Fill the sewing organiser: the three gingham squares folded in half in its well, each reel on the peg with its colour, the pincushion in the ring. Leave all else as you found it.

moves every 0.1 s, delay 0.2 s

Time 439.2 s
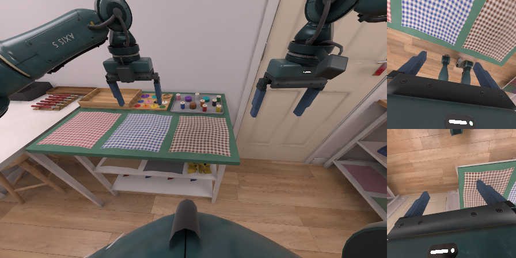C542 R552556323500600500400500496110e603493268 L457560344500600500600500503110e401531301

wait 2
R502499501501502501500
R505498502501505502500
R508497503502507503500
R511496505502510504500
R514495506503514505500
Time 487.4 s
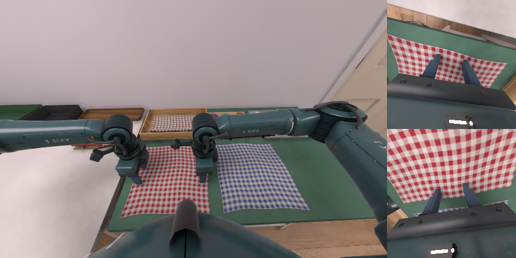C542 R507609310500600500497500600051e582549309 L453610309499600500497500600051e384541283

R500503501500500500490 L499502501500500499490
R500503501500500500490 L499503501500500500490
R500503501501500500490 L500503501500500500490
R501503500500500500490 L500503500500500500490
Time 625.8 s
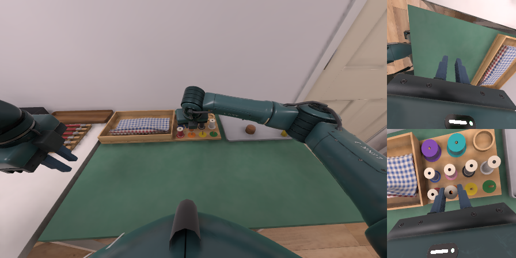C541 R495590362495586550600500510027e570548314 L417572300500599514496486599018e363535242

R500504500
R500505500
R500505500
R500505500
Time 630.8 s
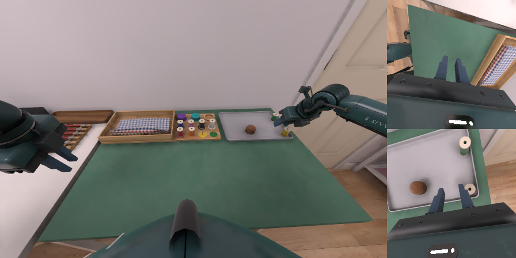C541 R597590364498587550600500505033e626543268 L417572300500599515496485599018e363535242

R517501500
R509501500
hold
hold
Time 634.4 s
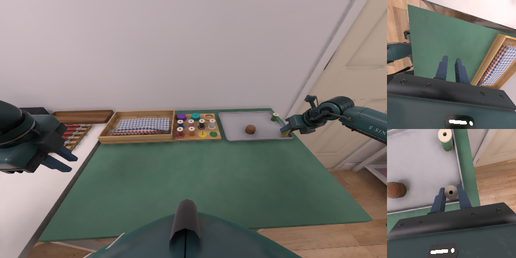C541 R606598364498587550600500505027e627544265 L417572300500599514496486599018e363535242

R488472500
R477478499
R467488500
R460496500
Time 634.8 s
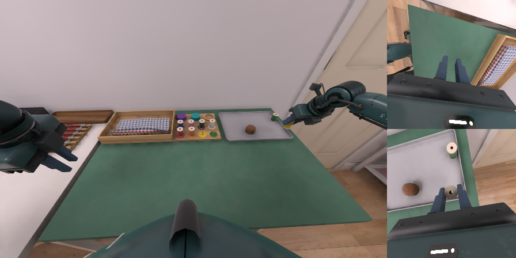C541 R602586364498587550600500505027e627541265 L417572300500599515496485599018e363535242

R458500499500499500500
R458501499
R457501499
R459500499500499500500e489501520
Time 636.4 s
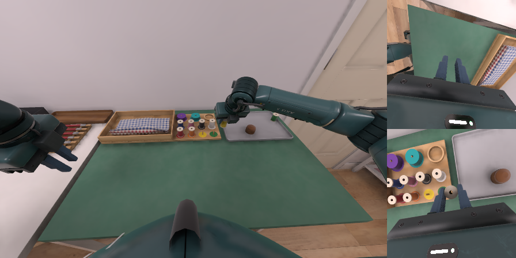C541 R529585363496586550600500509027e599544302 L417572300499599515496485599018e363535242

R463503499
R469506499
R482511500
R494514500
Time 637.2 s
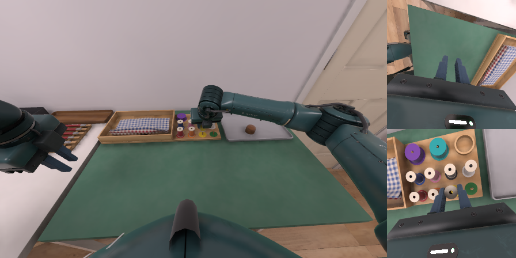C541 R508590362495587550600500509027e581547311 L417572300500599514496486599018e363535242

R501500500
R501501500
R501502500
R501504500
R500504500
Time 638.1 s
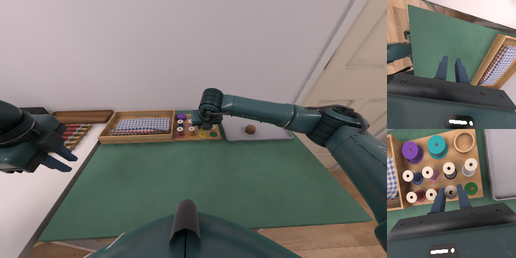C541 R509593362495587550600500509027e582549310 L417572300500599514496485599018e363535242

R500505500
R500505500
R500505500
R500505499
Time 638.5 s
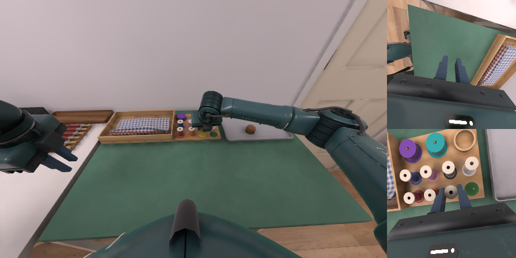C541 R509595363495587550600500509027e582550310 L417572300500599514496485599018e363535242

R500504499
R500503500
R500503500
hold
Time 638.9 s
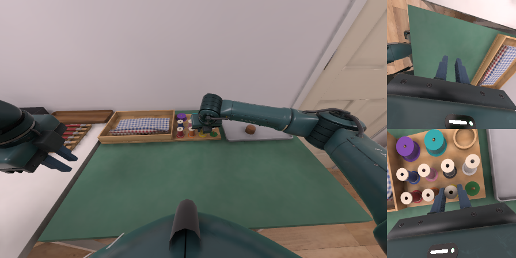C541 R509597362495587550600500509027e582551310 L417572300500599514496485599018e363535242

hold
hold
R500500500500500500506
hold
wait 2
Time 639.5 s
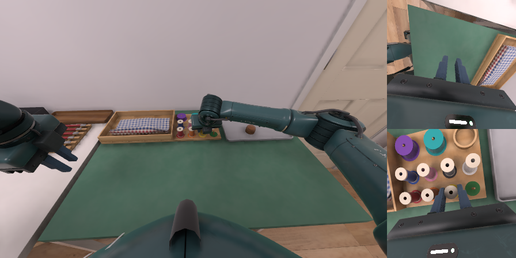C541 R509597362495587550600500509027e582551310 L417572300500599514496486599018e363535242

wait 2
R500494500
R500486501
R502478501
R506476501
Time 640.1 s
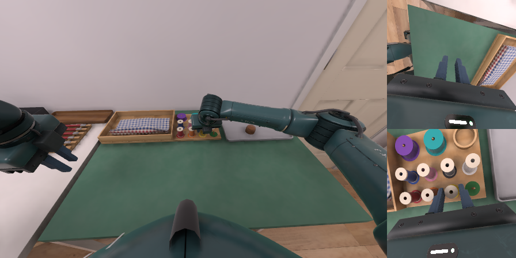C541 R509596362495587550600500509033e582551310 L417572300500599514496486599018e363535242

R518482504
R531492507500501500500
R537498508
R537500508e525496487
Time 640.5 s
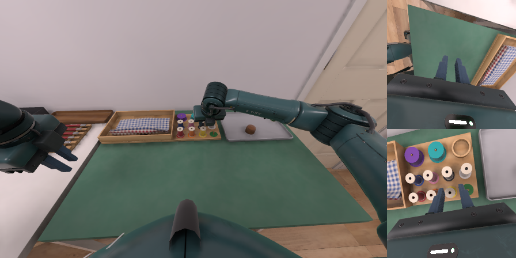C541 R512587363495586550600500510033e585547310 L417572300500599515496485599018e363535242

R537499508500501500500e525494486
R537499508
R537500508
R537500508499501500500
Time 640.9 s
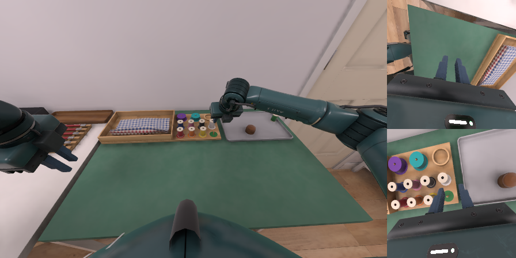C541 R529587367496586550600500508033e596545304 L417572300500599514496485599018e363535242

R536500508
R536500509500501500500
R536501511
R536502512
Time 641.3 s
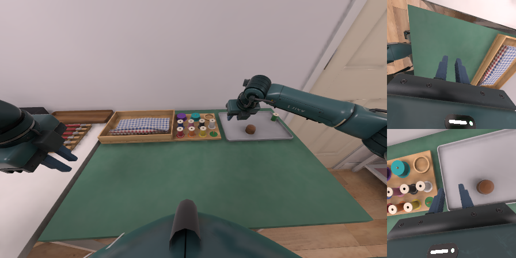C541 R545586370496587550600500507033e605545297 L417572300500599514496486599018e363535242

R535502513500501500500
R535502514
R534502513
R535503513
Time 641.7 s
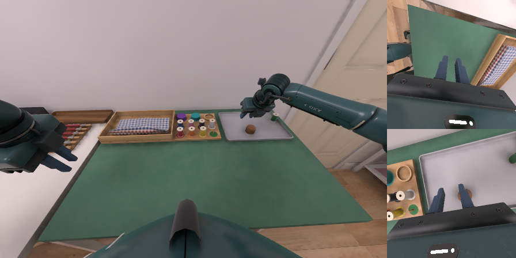C541 R562587376497587550600500506033e611545291 L417572300500599515496485599018e363535242

R535503514
R535502514
R535502513
R535502514500501500500
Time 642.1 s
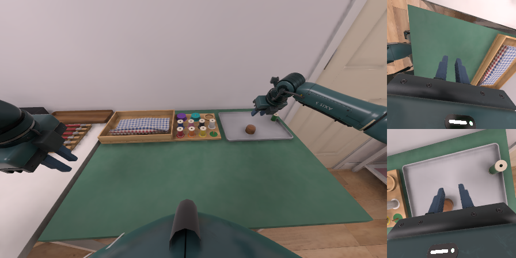C541 R577588382497587550600500506033e613545289 L417572300500599515496485599018e363535242

R534503514
R534503513
R532502512
R528501511
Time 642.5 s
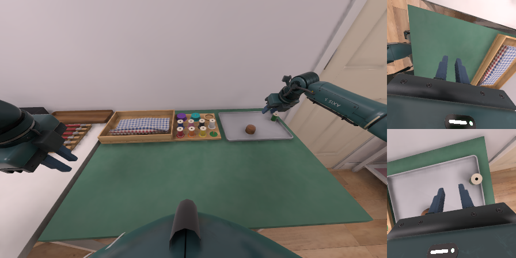C541 R593589388497587550600500505033e613545289 L417572300500599515496485599018e363535242

R521501509
R515500506
R508500503
R503500501
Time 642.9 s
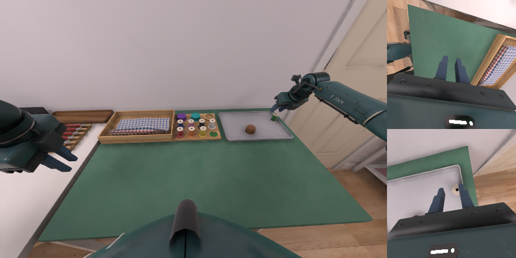C541 R605590392497587550600500505033e611546291 L417572300500599515496485599018e363535242

hold
hold
R500503500500501500506
R500507500
R500511500
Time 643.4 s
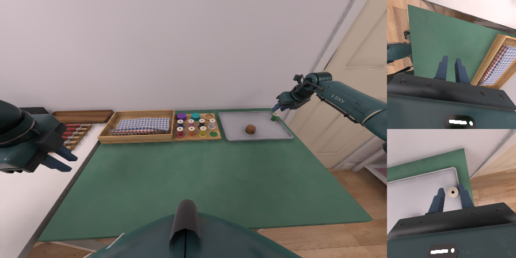C541 R607590393498587550600500505033e611546291 L417572300500599514496485599018e363535242

R500514500e500501500
R500515500
R501513499
R500511499
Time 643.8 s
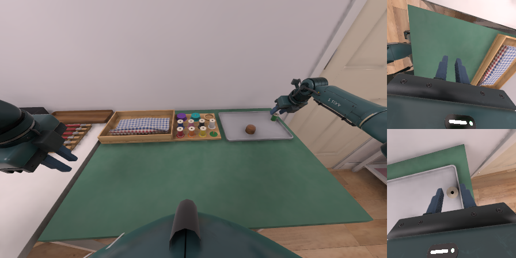C541 R607595393498587550600500504039e611547291 L417572300500599514496486599018e363535242

R500509500
hold
hold
hold
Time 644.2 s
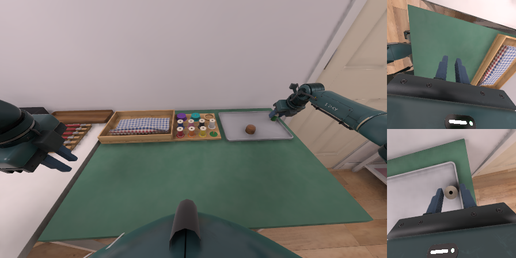C541 R607600393498587550600500504039e611548291 L417572300500599514496486599018e363535242

R500500500500499500497
hold
hold
R500500500500501500497
hold
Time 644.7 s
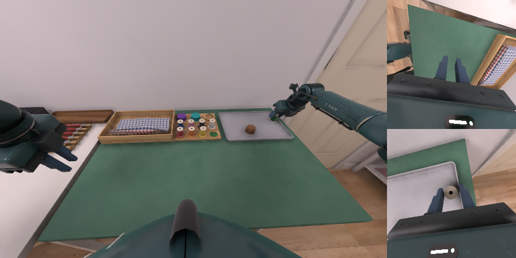C541 R607600393497587550600500505036e611548291 L417572300500599514496485599018e363535242

R500500500500500500497
hold
R500500500500500500497
hold
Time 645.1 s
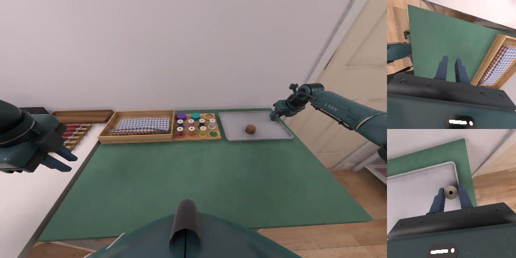C541 R607600393498587550600500504030e611548291 L417572300500599514496486599018e363535242

R500500500500500500497
hold
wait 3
R500492500
R500483500
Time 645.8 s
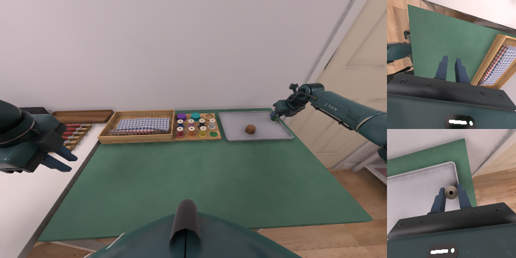C541 R607600393498587550600500504027e611548291 L417572300500599514496486599018e363535242

R500474500
R498470499
R489471496
R478478492
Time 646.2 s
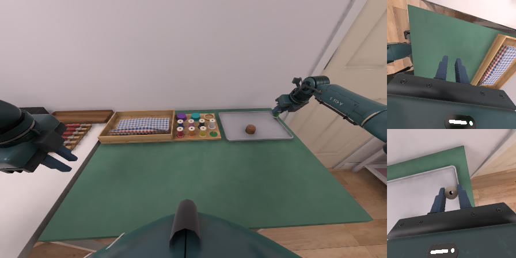C541 R607591393498587550600500504027e611546291 L417572300500599514496486599018e363535242

R468489489500499499500
R462497487
R460501486
R459502486500499501500
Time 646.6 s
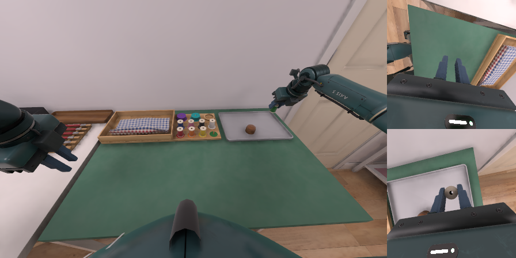C541 R596583389498586550600499505027e613542289 L417572300500599514496486599018e363535242

R459501486
R460501485499499500500
R459501486
R459501486500499500500
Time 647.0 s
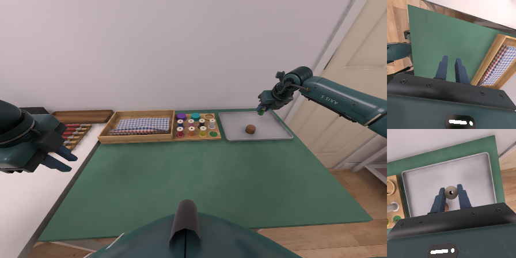C541 R578584383497586550600500506027e613543289 L417571300500599514496486599018e363535242

R459501486
R459500485e490499510
R458500485500499500500e488497512
R459500486
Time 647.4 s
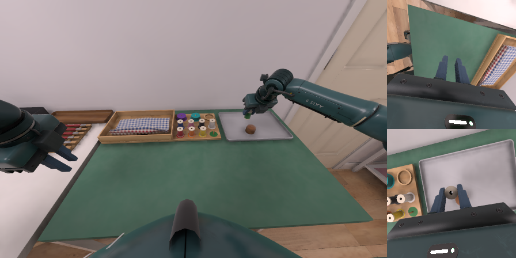C541 R559584377497586550600500507027e610544292 L417571300499599514496485599018e363535242

R459501486500499500500
R459501486
R460501485499499500500
R460501486
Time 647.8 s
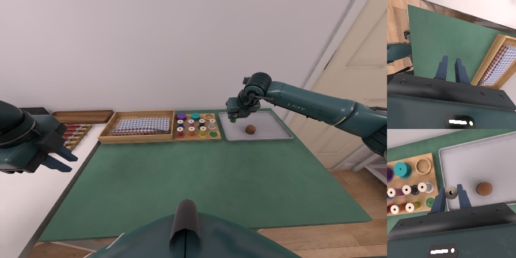C541 R541585370496586550600500508027e604544298 L417572300500599514496486599018e363535242

R464504488500499500500
R471508490
R484512494
R494514497
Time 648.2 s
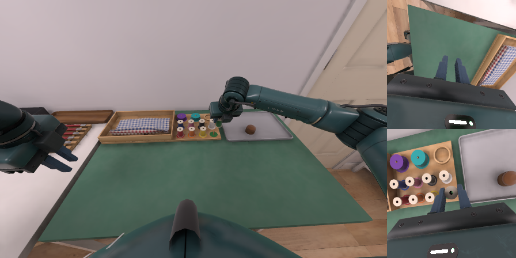C541 R524586364496587550600500509027e595545305 L417572300500599514496486599018e363535242

R499510500
R500504500
hold
hold
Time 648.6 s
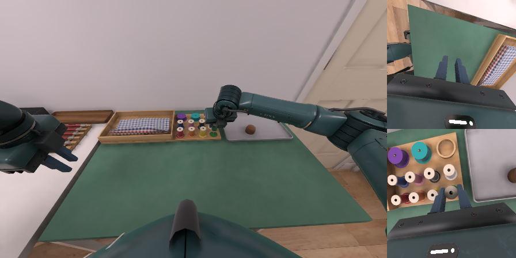C541 R521591363496587549600500509027e592548306 L417572300500599514496485599018e363535242

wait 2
R500501501
R500503501
R500504500
R500504500
R500505500
